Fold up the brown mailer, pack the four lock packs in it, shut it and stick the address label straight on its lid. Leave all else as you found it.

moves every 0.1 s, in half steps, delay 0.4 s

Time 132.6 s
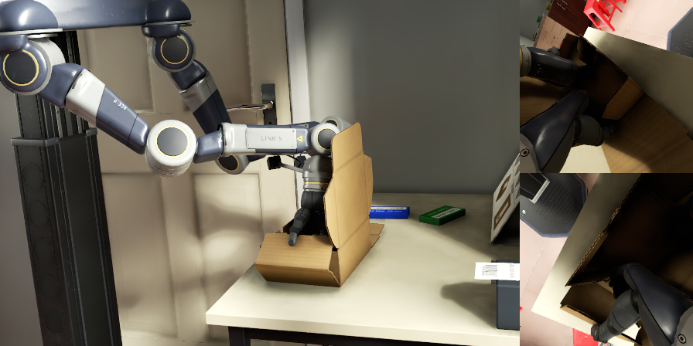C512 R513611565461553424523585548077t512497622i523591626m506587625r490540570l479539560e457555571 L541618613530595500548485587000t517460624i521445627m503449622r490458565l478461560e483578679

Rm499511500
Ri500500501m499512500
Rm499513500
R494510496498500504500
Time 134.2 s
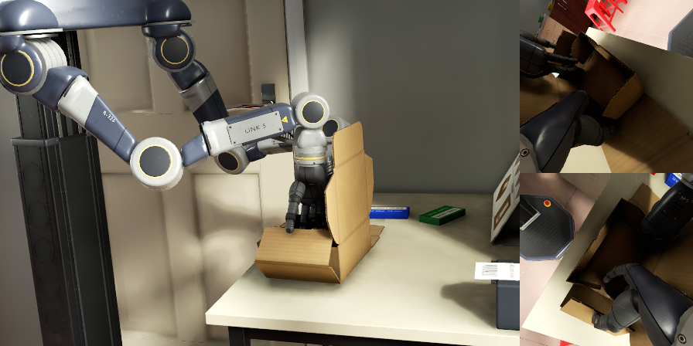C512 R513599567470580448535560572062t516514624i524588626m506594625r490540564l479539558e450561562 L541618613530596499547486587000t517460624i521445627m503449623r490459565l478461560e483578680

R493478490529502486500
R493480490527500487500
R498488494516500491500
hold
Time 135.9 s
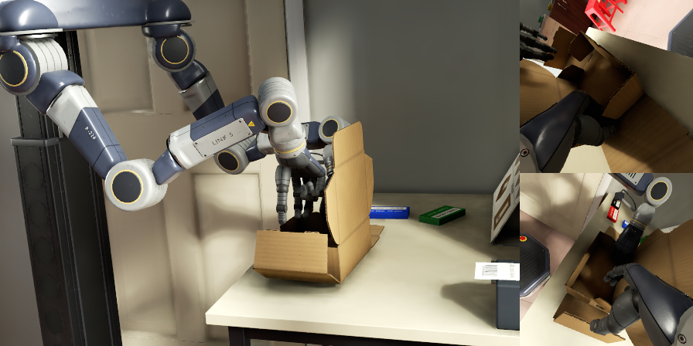C512 R512589565490598485545518588075t515502625i524592626m506592625r490540566l479539560e442568557 L541618613530596499547486587000t517460624i521445627m503449623r490459565l478461560e483578680

R515516513474494499500t500510500i500489500m500488500
R515518511474494499500t500510500i500488500m500493500
R515520511476494501500t500509500i500494500m501495500
R512522509480496501500t500503500i500495500m501497500
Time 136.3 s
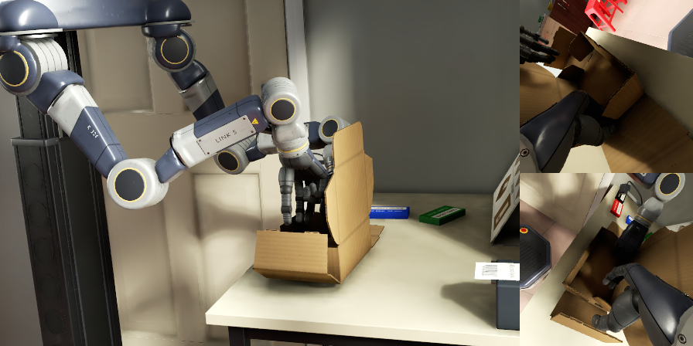C512 R513591566490597476543526587056t515511625i524583626m506581625r490540566l479539560e442567558 L541618613530596499547486587000t517460624i521445627m503449623r490459565l478461560e483578680

R508526508484496501500t500499500m500499500
R504532504488498501500t501507498i500494499m500495499r500500499l500500499
R502536500490500503500t500502500i500500499m500499500r499500500l501500500
R500536498492500502500r499500500l501500500
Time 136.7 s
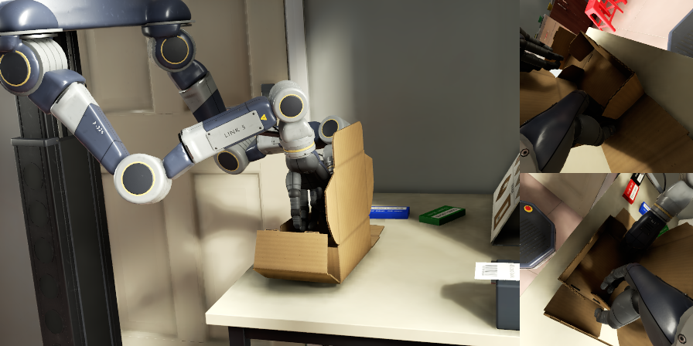C512 R516595568491590458539542582035t515522625i524572626m506572625r490540566l479539560e445566559 L541618613530596499547486587000t517460624i521445627m503449623r490459565l478461560e483578680

R498536498494500502500r500500501l500500501
R498528492m500501500
R495518486
R493510482
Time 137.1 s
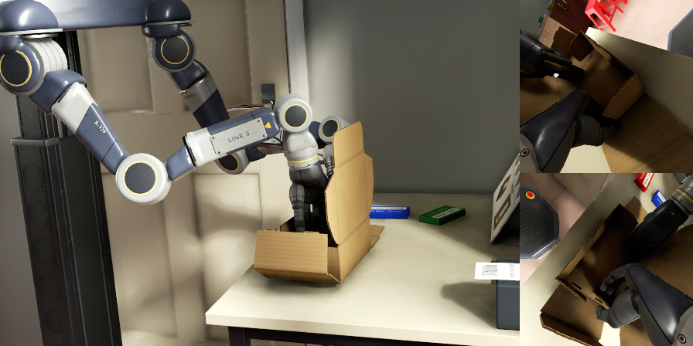C512 R517602568490586450537550578028t515525624i524568625m507568625r490540566l479539559e444567561 L541618613530596499547486587000t517460624i521445627m503449623r490459565l478461560e483578680

R491504478502500498500
R491502476504500498500
R493500480
R500486496502500500500
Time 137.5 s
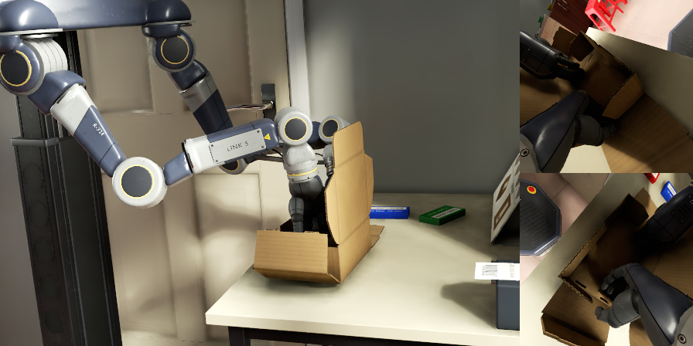C512 R516607565490585448537552577031t515524625i524570625m507570625r490540566l479539560e443568561 L541618613530596499547486587000t517460624i521445627m503449623r490459565l478461560e483578680

R507468516502500500500
R505448518506500498500
R497434510510500495500
R490432497518502497500
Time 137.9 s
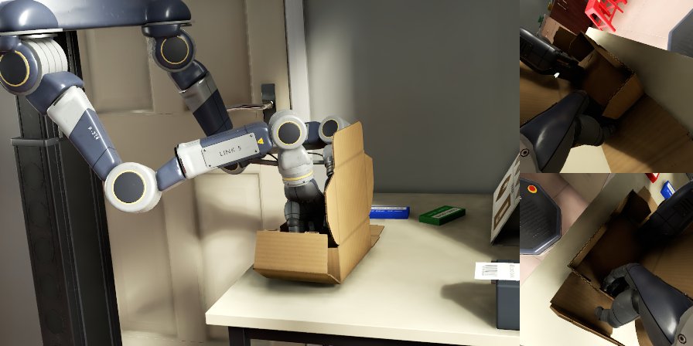C512 R514607561491586450538550578032t515524625i524570625m507571625r490540567l479539560e440570559 L541618613530596499547486587000t517460624i521445627m503449623r490459565l478461560e483578680

R485440487524502497500
R483448479530504496500
R483458477532504498500
R491476484520502499500
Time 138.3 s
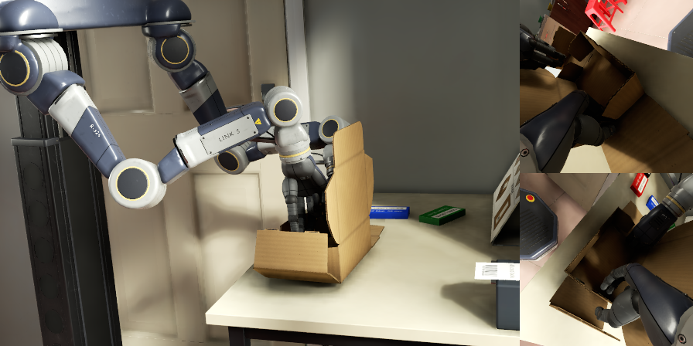C512 R514595564494589455539544581031t515524625i524570625m507570625r490540567l479539560e442568559 L541618613530596499547486587000t517460624i521445627m503449623r490459565l478461560e483578680

R498492496
hold
hold
R495504486514500497500
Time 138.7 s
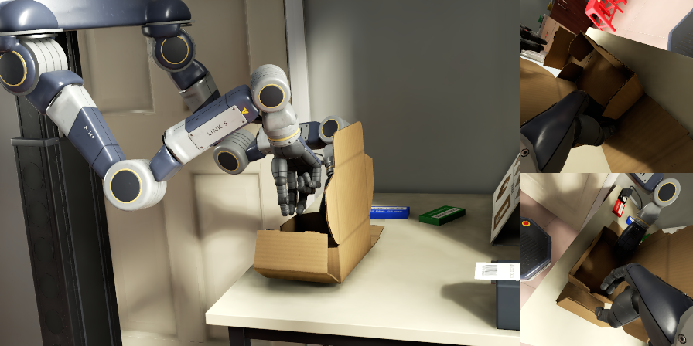C512 R510584560495597476542524588031t515524625i524570625m507570625r490540567l479539560e441567555 L541618613530596499547486587000t517460624i521445627m503449623r490459565l478461560e483578680

R488508469530500490500
R484508461535500486500
R484508461535500486500
R486508461535500488500
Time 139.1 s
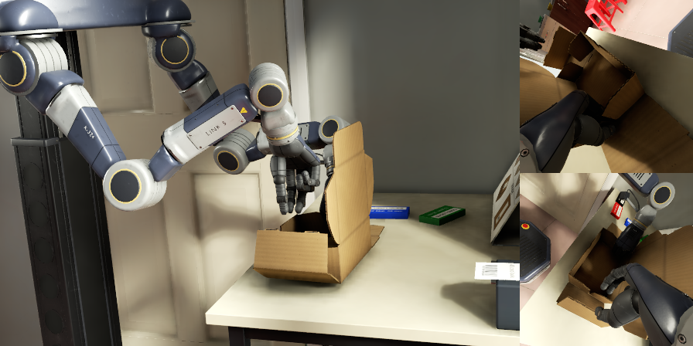C512 R510584560495597477542523588031t515524625i524570625m507570625r490540567l479539560e441567555 L541618613530596499547486587000t517460624i521445627m503449623r490459565l478461560e483578680

R486508463533500488500
R484508463533500486500
R484512463533500486500
R486524467533500488500
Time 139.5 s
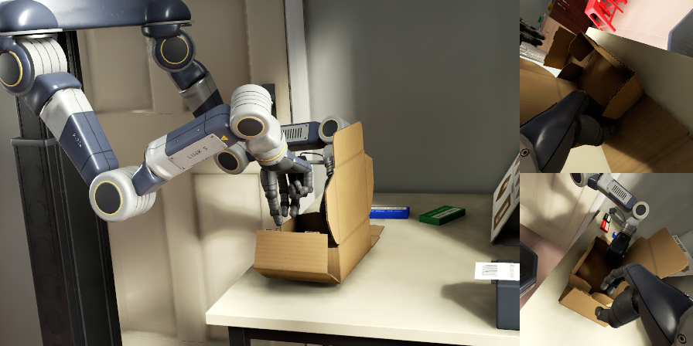C512 R507586552505600505543493590031t515524625i524570625m507570625r490540567l479539560e436570552 L541618613530596499547486587000t517460624i521445627m503449623r490459565l478461560e483578680

R488536471531500488500
R489556473527500489500
R491570476525500489500
R493574480523500489500
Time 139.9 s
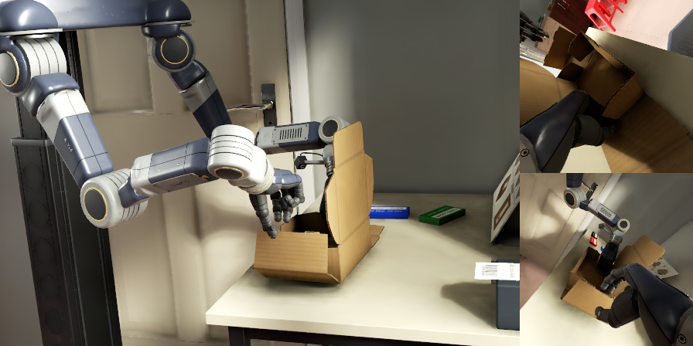C512 R503588545516594530540466585031t515524625i524570625m507570625r490540567l479539560e432571549 L541618613530596499547486587000t517460624i521445627m503449623r490459565l478461560e483578680

R495574482521500489500
R498562496514500493500
R505542514
R511514525504500498500
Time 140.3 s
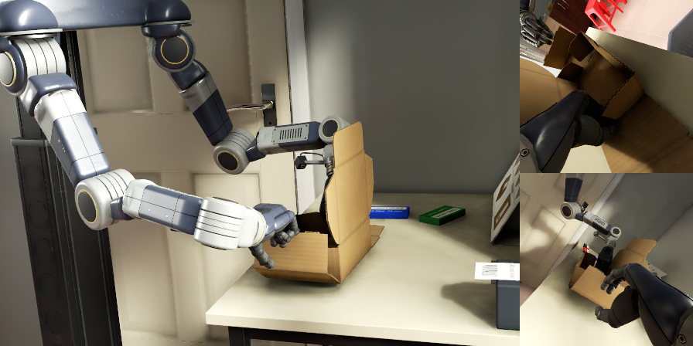C512 R501601539524583550536444575031t515524625i524570625m507570625r490540567l479539560e431571546 L541618613530596499547486587000t517460624i521445627m503449623r490459565l478461560e483578680

R514488529514500493500
R514478531520500491500
R516482535522500491500
R518488541522500491500
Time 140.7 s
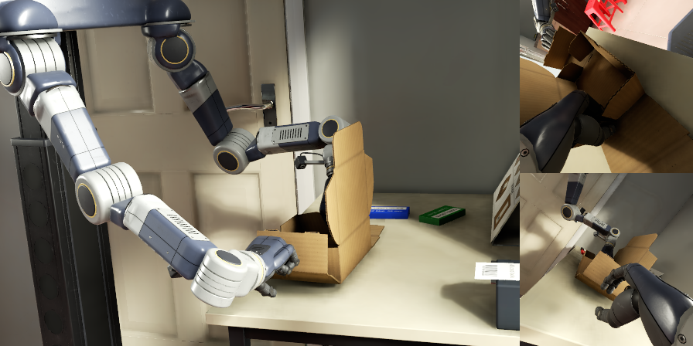C512 R501612540528577558533436569031t515524625i524570625m507570625r490540567l479539560e432567541 L541618613530596500547486587000t517460624i521445627m503449622r490459565l478461560e483578680

R520492547516500493500i500500501
R523492553510500495500
R523492555
R521490549498500500500
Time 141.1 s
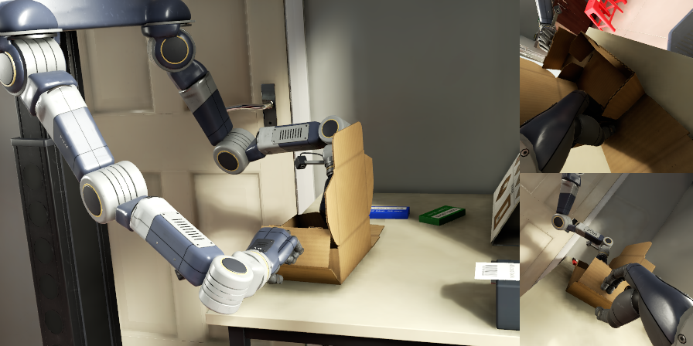C512 R505607547533565569528424559031t515524625i524570625m507570625r490540567l479539560e434567543 L541618612530595500547486587000t517460624i521445627m503449622r490459565l478461560e483578680

R518488541494500504500m500501501
R516490531490500507500
R513494523486500507500
R509498520488500505500
